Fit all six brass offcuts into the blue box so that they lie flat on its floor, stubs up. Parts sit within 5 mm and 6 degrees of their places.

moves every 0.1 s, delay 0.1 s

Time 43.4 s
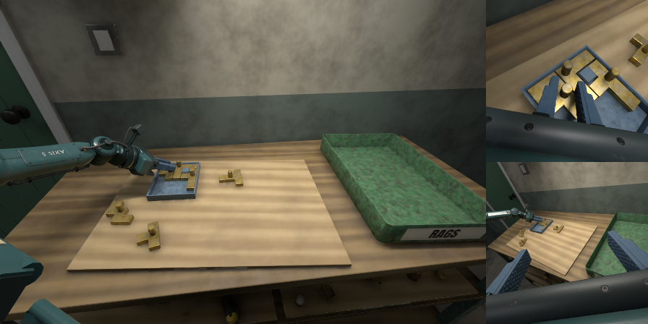C535 R610516296438530573577505563110e631542196 L440605397558561554569500427022e386545300 E523535

L500494499
L500483500
L498475497
L495473491499500501500
L490477483498501501514
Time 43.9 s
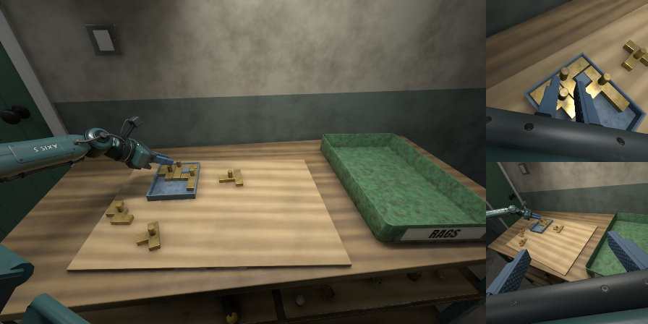C535 R610516296438530573577505563110e631542196 L439597396557562554569500427022e384544298 E523535

L485486474498502502500
L481494465498502503500
L477496458497502503500
Re501500500 L475499455497502503500e485507456
L475503454497502503500e488509455
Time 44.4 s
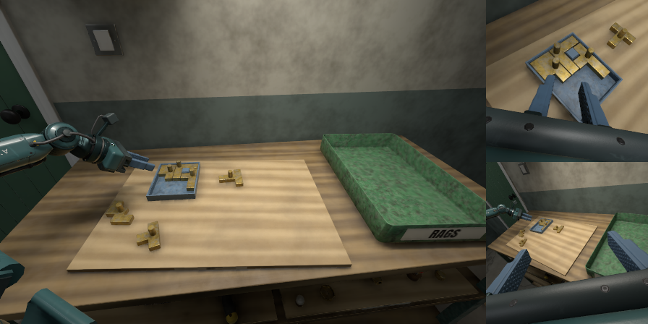C535 R610516296438530573577505564110e631542196 L429591378556567550567500425036e377544283 E523535

L475508454496502503500
L475512454496502503500
L478513459497502503500
L483511468498502502500e499504469
L489508479
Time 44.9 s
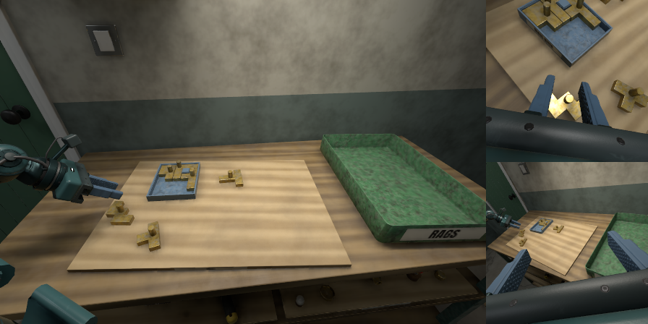C535 R610516296438530573577505563110e631542196 L416597353553572544564500423036e372548256 E523535

L495504491499501501500
hold
hold
hold
L504506502
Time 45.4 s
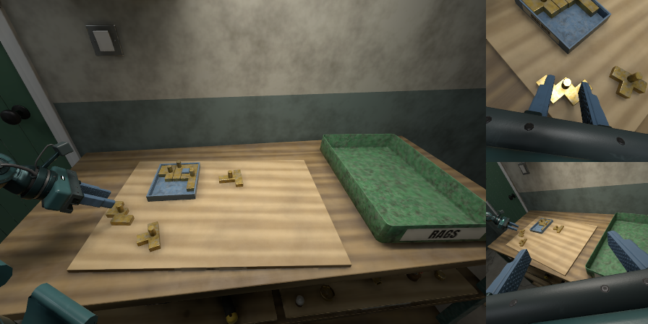C535 R610516296438530573577505563110e631542196 L415598351553573543563500423036e372548254 E523535

L508512504500499500492
L509515505
L507516505
L505512504
L503508503
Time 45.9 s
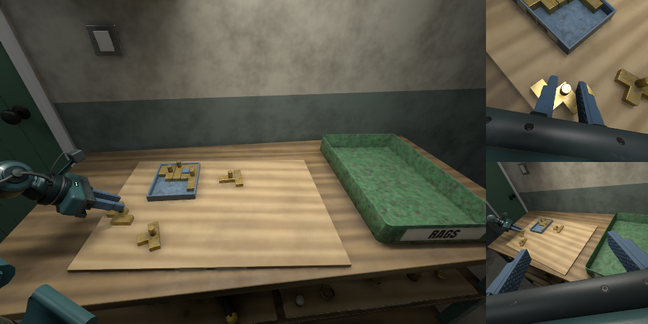C535 R610516296438530573577505563110e631542196 L418605353552573544564500423028e372547258 E523535

hold
L500501500
hold
L500500500500500500473
hold
hold
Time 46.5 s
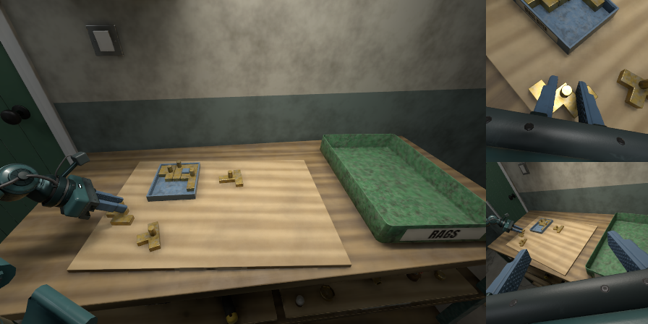C535 R610516296438530573577505563110e631542196 L419606353552573544564500423021e372547259 E523535

hold
hold
hold
L500494500
L500484500
L500473500e500501495
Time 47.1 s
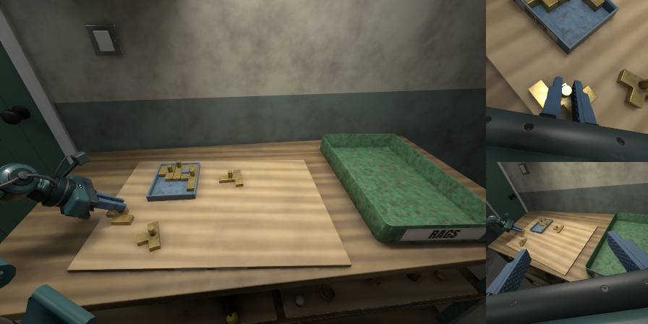C535 R610516296438530573577505563110e631542196 L419605353552573543564500423015e372547258 E523535

L500465500e500502494
L500470500
L500485500
hold
hold
